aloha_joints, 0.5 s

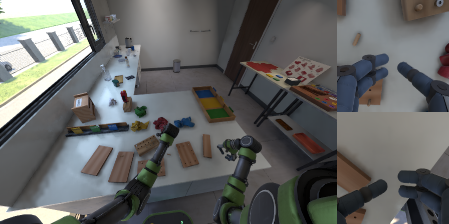R joints 40 4 110 38 -101 116, 434 -437 904, -3 -1 -100, -82 -58 3, 14, tips 0 -16 130, 12 15 130, -12 14 130. L joints -34 23 84 -29 -74 -136, 598 -57 912, 6 -1 -100, 98 18 6, 13, tips 0 16 146, 12 -14 146, -12 -14 147. Torso joints 654. Base. Head -6 43. Camera 116 -11 1665, 72 -7 -69, -10 -99 0
[-0.588, 0.401, 1.472, -0.509, -1.300, -2.375, 0.10, 0.000, 0.016, 0.146, 0.012, -0.014, 0.146, -0.012, -0.014, 0.147, 0.702, 0.075, 1.918, 0.659, -1.757, 2.033, 0.11, 0.000, -0.016, 0.130, 0.012, 0.015, 0.130, -0.012, 0.014, 0.130, 0.654, 0.000, 0.000, 0.000, -0.103, 0.756]

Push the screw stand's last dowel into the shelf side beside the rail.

[-0.427, 0.359, 1.525, -0.428, -1.291, -2.472, 0.10, 0.000, 0.016, 0.146, 0.012, -0.015, 0.146, -0.012, -0.014, 0.147, 0.702, 0.075, 1.917, 0.660, -1.757, 2.031, 0.11, 0.000, -0.016, 0.129, 0.012, 0.015, 0.131, -0.012, 0.014, 0.130, 0.655, 0.000, 0.000, 0.000, -0.103, 0.756]
